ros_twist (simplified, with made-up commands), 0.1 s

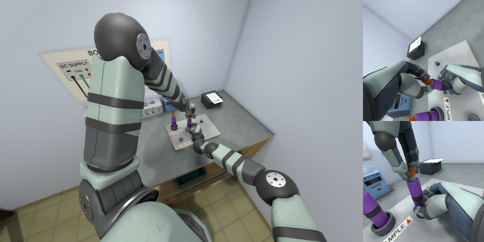R 512 313 43, 11 86 -49, 99 -13 0, 16, tips 13 25 104, 21 52 105, 6 54 105, -8 37 47. L 512 315 126, -1 0 -100, -100 -9 1, 15, tips 13 -25 104, 20 -53 105, 6 -53 105, -8 -34 51. Base. Head 39 47. Camera 115 52 611, 53 42 -74, 63 -78 0

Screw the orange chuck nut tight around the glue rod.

right_twist: {linear: {x: 0.000, y: 0.000, z: 0.000}, angular: {x: 0.00, y: 0.00, z: 0.00}}
right_gripper: {position: 0.001}
right_thumb: {thumb_x: 0.000, thumb_y: 0.000, thumb_z: 0.000}
right_index: {index_x: 0.000, index_y: 0.000, index_z: 0.000}
right_middle: {middle_x: 0.000, middle_y: 0.000, middle_z: 0.000}
right_ring: {ring_x: 0.000, ring_y: 0.000, ring_z: 0.000}
left_twist: {linear: {x: 0.000, y: 0.000, z: 0.000}, angular: {x: -0.02, y: 0.03, z: 2.06}}
left_gripper: {position: 0.015}
left_thumb: {thumb_x: -0.005, thumb_y: 0.016, thumb_z: 0.004}
left_index: {index_x: 0.000, index_y: 0.000, index_z: 0.000}
left_middle: {middle_x: 0.000, middle_y: 0.008, middle_z: 0.010}
left_ring: {ring_x: 0.000, ring_y: 0.000, ring_z: 0.025}
cmd_vel: {linear: {x: 0.000, y: 0.000}, angular: {z: 0.00}}
head: {pan: 0.00, tilt: 0.00}
